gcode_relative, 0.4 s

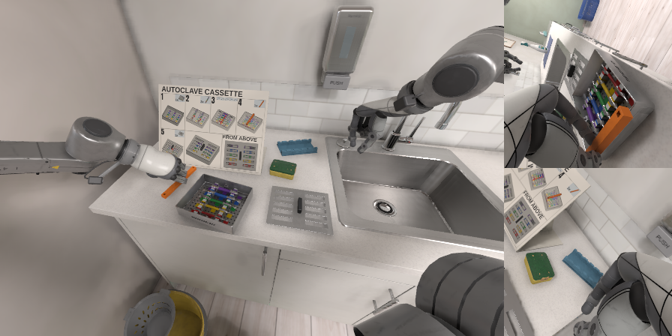R 449 -422 210, 0 0 -100, 100 0 0, 3, tips 16 37 134, 17 65 135, 7 47 80, -11 44 71. L 603 58 86, 45 -29 -85, 55 83 0, 0, tips 17 -39 134, 21 -63 135, 7 -49 67, -11 -46 60. Base. Head -18 41. Camera 135 -27 492, 72 -23 -65, -30 -95 0

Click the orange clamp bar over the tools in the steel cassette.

T1 G91 G1 X0.0 Y-0.5 Z-0.2 A0.0 B0.0 C0.0 S2.5
T2 G91 G1 X-53.9 Y-74.0 Z-7.9 A-0.2 B0.0 C-4.1 S0.0
T2 M100 (thumb) 1.1 -2.5 -2.1
T2 M100 (index) 0.7 2.0 -1.4
